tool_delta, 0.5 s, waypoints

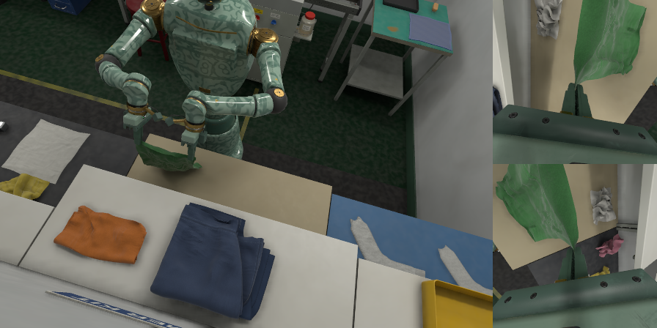R -312 896 538, -12 89 -44, -23 -46 -86, 3. L -113 899 484, -11 89 -44, 24 45 86, 3. Base. Camera 1198, 9 89 46, 99 -10 0

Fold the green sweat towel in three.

R500554457485500500499 L500446457515500500498 B500500500
